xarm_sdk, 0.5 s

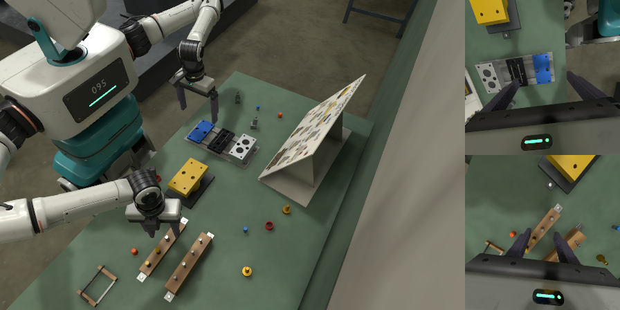R 447 -167 72, 0 0 -100, 86 51 0, 61. L 280 250 120, 0 0 -100, -100 -1 0, 128. Base. Camera 781 -351 882, -31 52 -80, 86 52 1
right.set_servo_cartesian([446.8, -167.3, 72.5, -179.9, 0.1, 120.3])
right.set_gripper_position(406)
left.set_servo_cartesian([280.0, 250.4, 120.0, -180.0, 0.2, -89.5])
left.set_gripper_position(850)
base.move(0.0, 0.0, 0.0)

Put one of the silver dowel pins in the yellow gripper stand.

right.set_servo_cartesian([446.9, -167.1, 64.7, -180.0, 0.1, 120.3])
right.set_gripper_position(188)
left.set_servo_cartesian([279.9, 250.4, 120.0, -180.0, 0.2, -89.5])
base.move(-0.2, 0.0, 0.0)
